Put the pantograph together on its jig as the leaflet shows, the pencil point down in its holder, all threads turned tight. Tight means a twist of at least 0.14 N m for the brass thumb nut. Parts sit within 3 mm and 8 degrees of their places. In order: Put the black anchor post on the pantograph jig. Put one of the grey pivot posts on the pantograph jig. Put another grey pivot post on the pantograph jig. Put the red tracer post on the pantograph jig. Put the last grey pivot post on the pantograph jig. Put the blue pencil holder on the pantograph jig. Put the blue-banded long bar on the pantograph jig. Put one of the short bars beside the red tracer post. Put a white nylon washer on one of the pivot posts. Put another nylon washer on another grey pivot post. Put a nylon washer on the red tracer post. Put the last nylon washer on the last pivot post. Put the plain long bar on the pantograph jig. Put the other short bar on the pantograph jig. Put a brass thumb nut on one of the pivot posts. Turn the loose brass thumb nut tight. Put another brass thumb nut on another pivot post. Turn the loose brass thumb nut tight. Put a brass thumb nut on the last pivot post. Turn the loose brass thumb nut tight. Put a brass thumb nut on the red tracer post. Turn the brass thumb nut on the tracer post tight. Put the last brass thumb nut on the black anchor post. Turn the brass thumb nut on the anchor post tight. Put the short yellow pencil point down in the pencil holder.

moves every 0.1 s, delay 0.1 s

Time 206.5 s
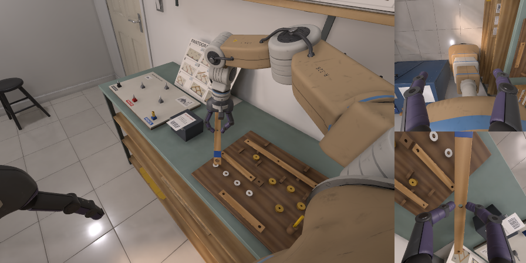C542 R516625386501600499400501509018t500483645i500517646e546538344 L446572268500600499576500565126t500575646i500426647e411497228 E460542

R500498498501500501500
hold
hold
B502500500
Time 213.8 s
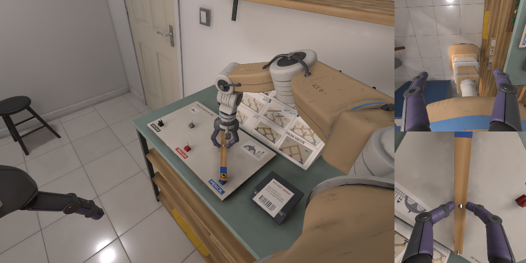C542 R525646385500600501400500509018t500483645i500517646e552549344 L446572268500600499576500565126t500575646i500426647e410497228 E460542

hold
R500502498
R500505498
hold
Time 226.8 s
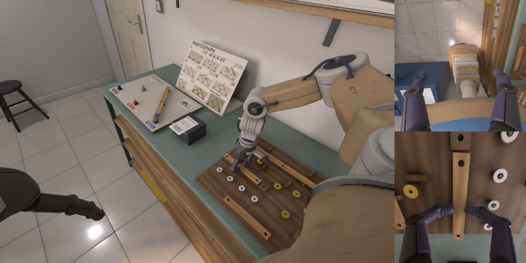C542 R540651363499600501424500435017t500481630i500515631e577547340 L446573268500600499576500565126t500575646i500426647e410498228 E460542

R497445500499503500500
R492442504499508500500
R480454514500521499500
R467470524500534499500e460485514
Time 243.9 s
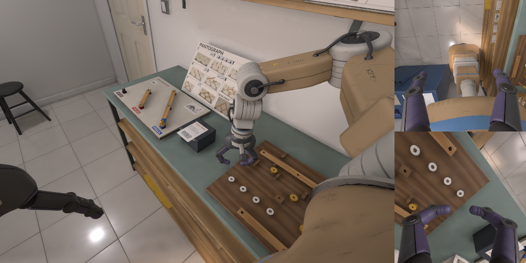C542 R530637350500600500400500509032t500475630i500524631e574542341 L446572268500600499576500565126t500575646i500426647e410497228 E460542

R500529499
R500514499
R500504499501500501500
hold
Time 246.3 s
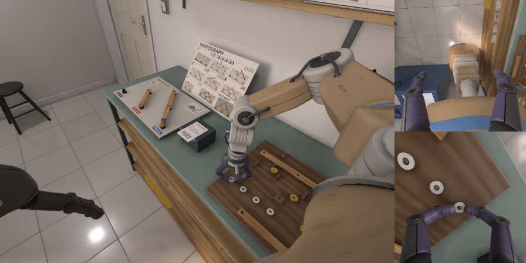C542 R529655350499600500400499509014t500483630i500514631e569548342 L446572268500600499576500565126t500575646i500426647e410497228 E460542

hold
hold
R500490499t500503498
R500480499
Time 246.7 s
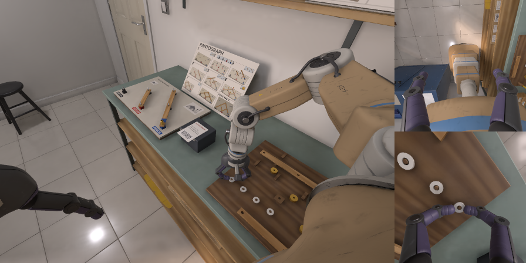C542 R530655350500600500400500509014t500483630i500513631e570548342 L446572268500600499576500565126t500575646i500426647e410497228 E460542

R500465498
R499453499
R498444505
R497443515
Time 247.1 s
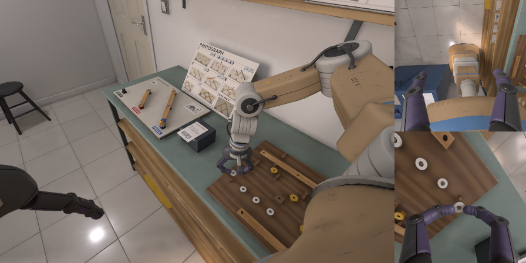C542 R529640351499600501400499509014t500482630i500513631e575540341 L446572268500600499576500565126t500575646i500426647e410497228 E460542

R494457534
R491476550
R488489558e463491510
R489495557
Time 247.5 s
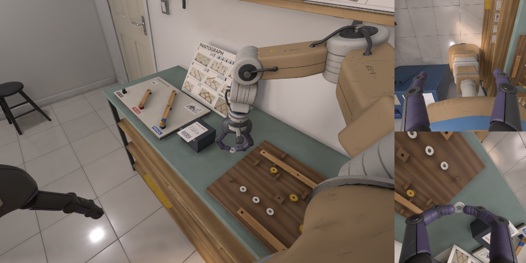C542 R527625367499600500400499509014t500482630i500513631e568535343 L446572268500600499576500565126t500575646i500426647e410497228 E460542

R491497546502499500500
R494497530
R497498515
hold
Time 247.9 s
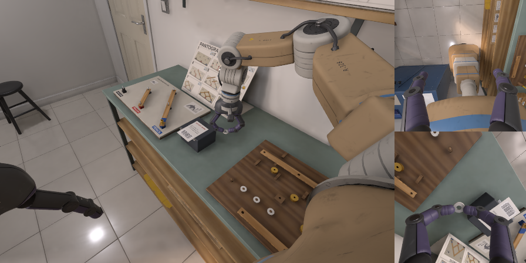C542 R524624384499600500400499508014t500482630i500513631e556534344 L446571268500600499576500565126t500575646i500426647e411496228 E460542

R500498499
hold
hold
B501500500
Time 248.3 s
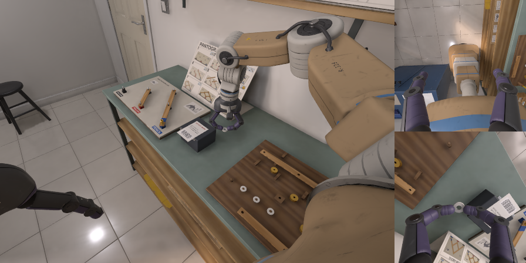C542 R523624384499600501400499508014t500482630i500513631e556534344 L446571268500600499576500565126t500575646i500426647e411497228 E460542

B504500500
B507500500
B511500500
B514500500
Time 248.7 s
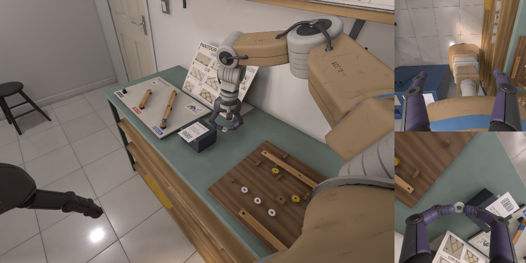C542 R523624385499600501400499508014t500482630i500513631e555534345 L446571268500600499576500565126t500575646i500426647e410497228 E460542

B518500500
B521500500
B523500500
B526500500
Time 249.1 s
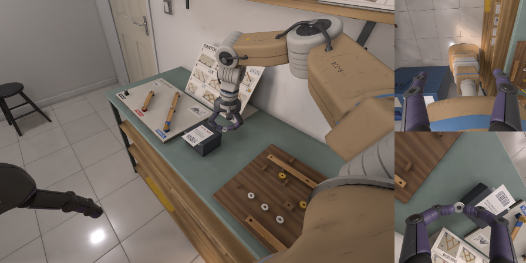C542 R523624385499600501400499508014t500482630i500513631e556534344 L446571268500600499576500565126t500575646i500426647e410497228 E460542

B529500500
B531500500
B534500500
B536500500
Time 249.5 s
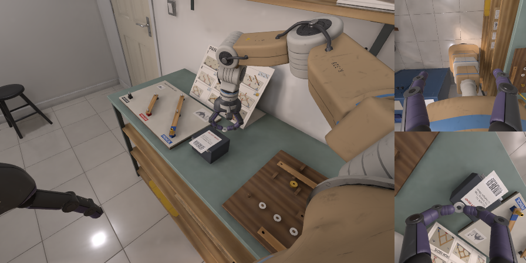C542 R523624385499600501400499508014t500482630i500513631e555534345 L446571268500600499576500565126t500575646i500426647e410497228 E460542

B538500500
B540500500
B543500500
B545500500
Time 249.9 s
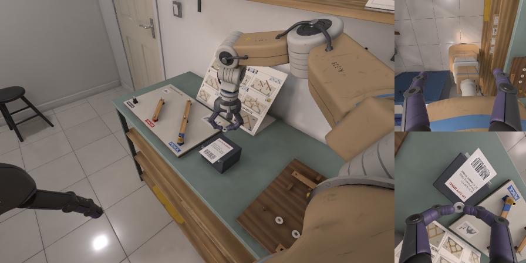C542 R523624385499600501400499508014t500482630i500513631e555534345 L446571268500600499576500565126t500575646i500426647e410497228 E460542

B545500500
B546500500
B547500501
B548500501
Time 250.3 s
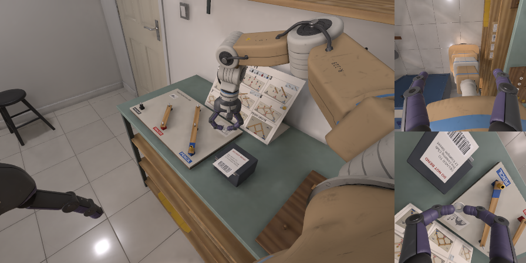C542 R523624384499600501400499508014t500482630i500513631e556534344 L446571268500600499576500565126t500575646i500426647e410497228 E460542

B549500500
B550500500
B549500500
B549500500
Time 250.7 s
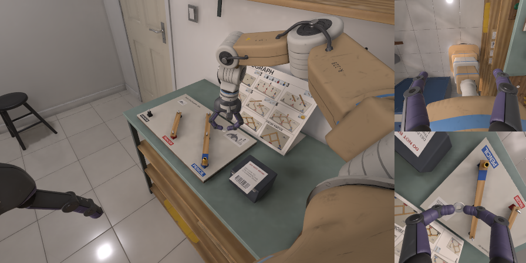C542 R523624384499600501400499508014t500482630i500513631e556534344 L446571268500600499576500565126t500575646i500426647e411497228 E460542

B548500500
B547500500
B548500500
B547500500
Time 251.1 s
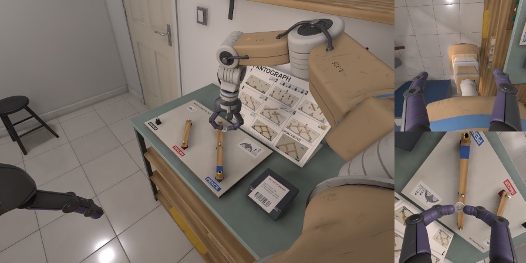C542 R523624384499600501400499508014t500482630i500513631e556534344 L446571268500600499576500565126t500575646i500426647e410497228 E460542

B544500500
B544500500
B541500500
B540500500
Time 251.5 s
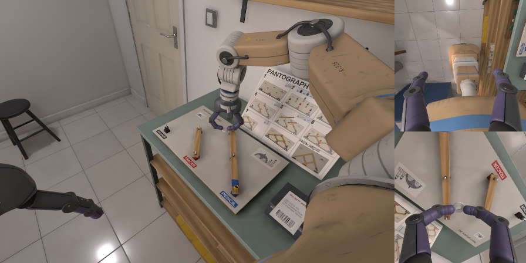C542 R523624384499600501400499508014t500482630i500513631e556534344 L446571268500600499576500565126t500575646i500426647e411496227 E460542

B538500500
B536500500
B533500500
B531501500
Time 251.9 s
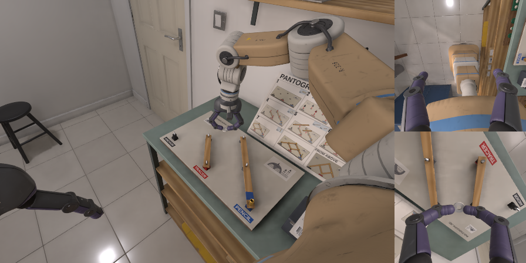C542 R523624384499600501400499508014t500482630i500513631e556534344 L446571268500600499576500565126t500575646i500426647e411496227 E460542

B528501500
B526500501
B522500501
B519500500
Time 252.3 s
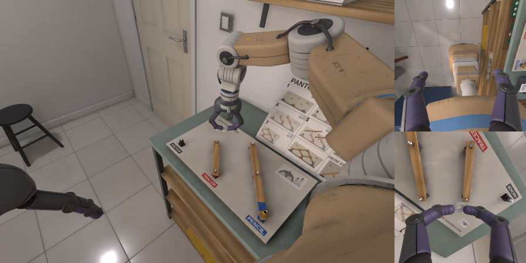C542 R523624384499600501400499508014t500482630i500513631e557534344 L446571268500600499576500565126t500575646i500426647e411496227 E460542

B516500500
B513500500
B510500500
B507500500
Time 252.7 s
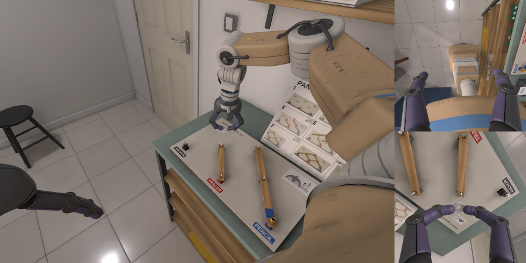C542 R523624384499600501400499508014t500482630i500513631e556534344 L446571268500600499576500565126t500575646i500426647e411496227 E460542

hold
hold
hold
R500506498
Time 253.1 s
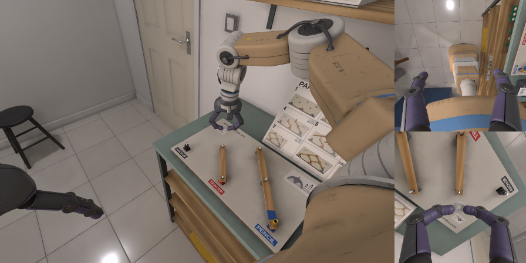C542 R523624384499600501400499508014t500482630i500513631e556534344 L446571268500600499576500565126t500575646i500426647e411496228 E460542

R500516498
R500526499
R500531498
R500528498
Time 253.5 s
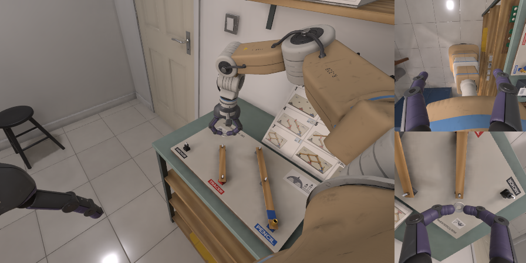C542 R523634384499600500400499508014t500482630i500513631e554540345 L446571268500600499576500565126t500575646i500426647e411497228 E460542

R501519498
R501509498
R500502498500500500500
hold
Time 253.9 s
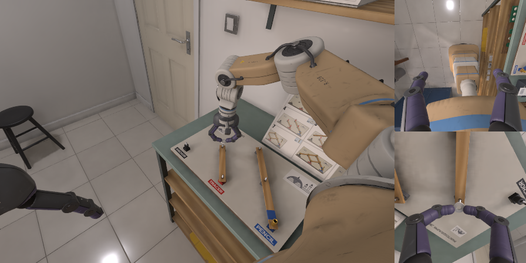C542 R524640384499600500400499508014t500482630i500513631e553544345 L446571268500600499576500565126t500575646i500426647e410497228 E460542

hold
R500504499
R499510499
R499511499
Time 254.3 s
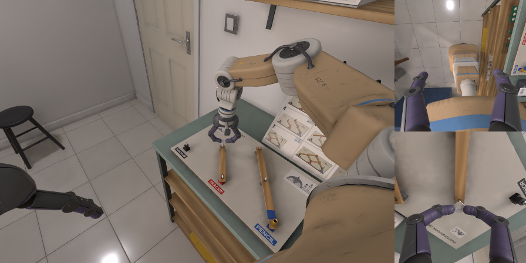C542 R523642385499600500400499508014t500482630i500513631e551545345 L446571268500600499576500565126t500575646i500426647e411497228 E460542

R500509498
R500508498
R501508498
R500504498
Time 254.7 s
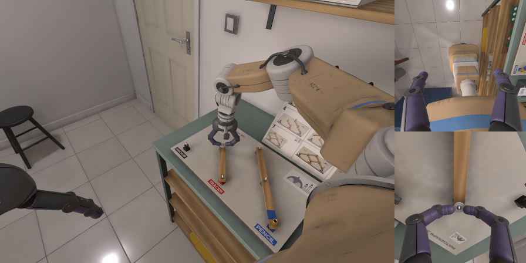C542 R523647385499600500400499508014t500482630i500513631e550548344 L446571268500600499576500565126t500575646i500426647e411497228 E460542

hold
hold
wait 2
R501499498
R501500498i500496498
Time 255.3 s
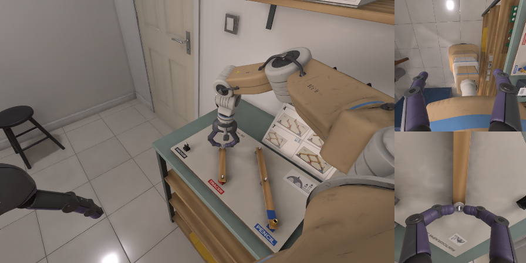C542 R523647385499600500400499508014t500482630i500513631e550549344 L446571268500600499576500565126t500575646i500426647e411497228 E460542

R500500498t500501499i500498499
Rt500499500i500501500
Rt500496500i500503500
Rt500494500i500506500
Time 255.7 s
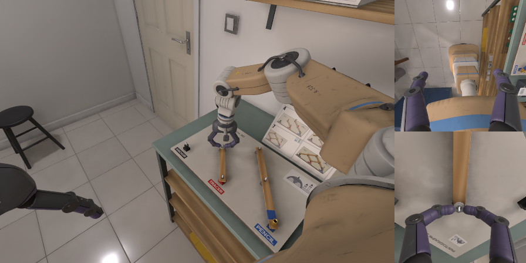C542 R523648385499600500400499508016t500481630i500514631e549549344 L446571268500600499576500565126t500575646i500426647e411497228 E460542

Rt500494500i500511500
hold
Rt500499500i500506499
hold
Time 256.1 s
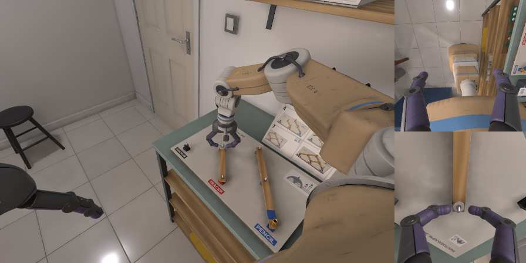C542 R523648385499600500400499508032t500475630i500524631e549549344 L446571268500600499576500565126t500575646i500426647e411497228 E460542

hold
R500496498
R501489498
R501480497
R500467497
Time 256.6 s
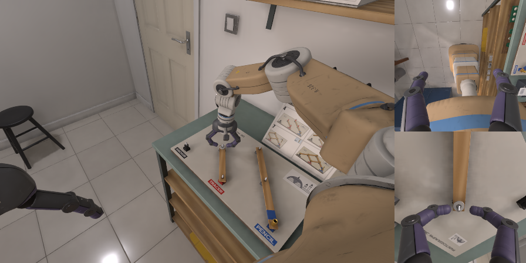C542 R523645385499600501400499508032t500475630i500524630e551547344 L446571268500600499576500565126t500575646i500426647e411497228 E460542

R500457496
R503453484e520470499
R506457470
R509471454
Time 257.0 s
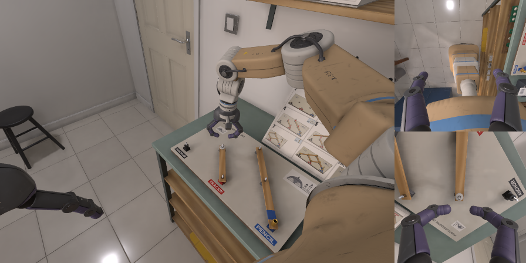C542 R524629381499600501400499508032t500475630i500524630e561535344 L446571268500600499576500565126t500575646i500426647e411497227 E460542

R511487444
R512497442
R510499445
R508499457498500499500
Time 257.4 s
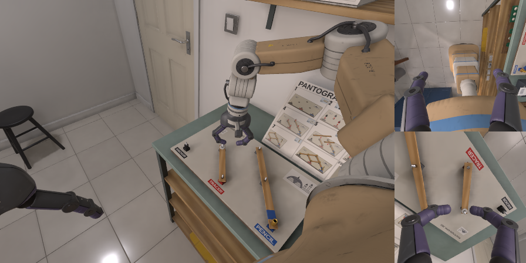C542 R528624360499600502400499508032t500475630i500524630e576535340 L446571268500600499576500565126t500575646i500426647e410497228 E460542

R505499469
R503500483
hold
hold
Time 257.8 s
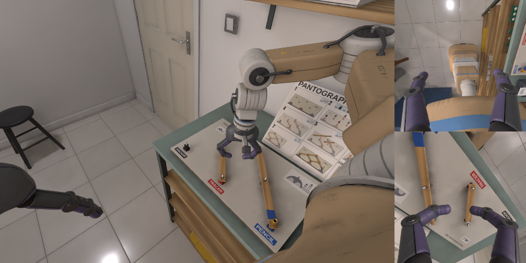C542 R531624349500600501400500508032t500475630i500524630e579536339 L446571268500600499576500565126t500575646i500426647e410497228 E460542

hold
R499498498
B497500500
R500498498 B491500500
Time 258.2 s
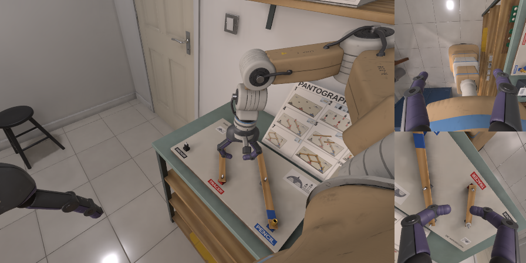C542 R530624349500600500400500508032t500475630i500524630e579536339 L446571268500600499576500565126t500575646i500426647e411497228 E460542

B483500500
B476500500
B470500500
B463500500
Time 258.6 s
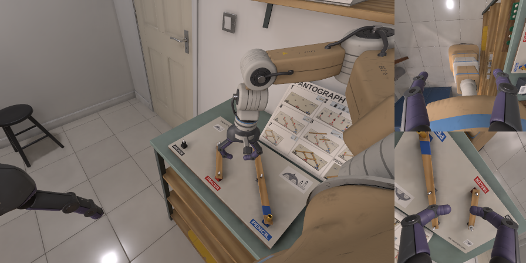C542 R531624349500600500400500508032t500475630i500524630e581536337 L447571268500600499576500565126t500575646i500426647e412496226 E460542

B456500500
B451500500
B446500500
B440500500
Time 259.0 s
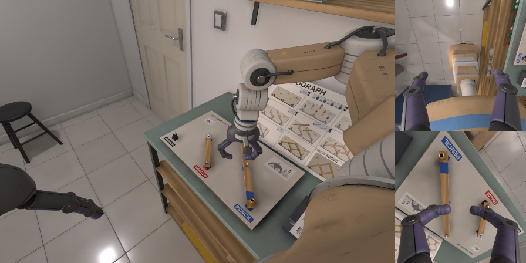C542 R531624349500600500400500508032t500475630i500524630e581536336 L446571268500600499576500565126t500575646i500426647e413496225 E460542

B437500500
B433500500
B431500500
B427500500
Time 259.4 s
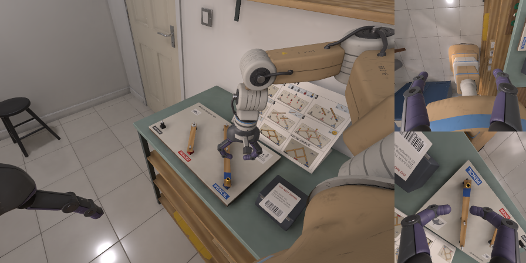C542 R531624349500600500400500508032t500475630i500524630e581536336 L446571268500600499576500565126t500575646i500426647e413497225 E460542

B426500500
B424500500
B425500500
B426500500
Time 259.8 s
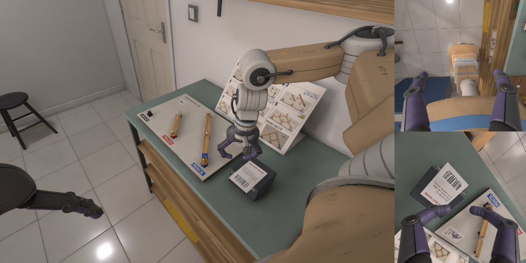C542 R531624349500600500400500508032t500475630i500524630e581536336 L446571268500600499576500565126t500575646i500426647e413497225 E460542

B426500500
B429500500
B429500500
B433500500
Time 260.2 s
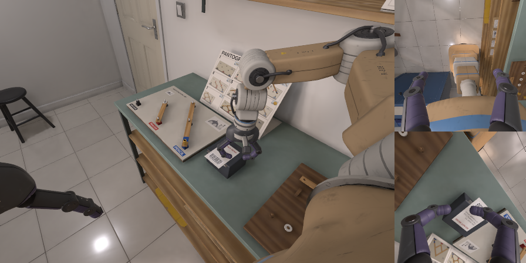C542 R530624349500600500400500508032t500475630i500524630e581536336 L446571268500600499576500565126t500575646i500426647e413497225 E460542

B438500500
B443500500
B447500500
B451500500
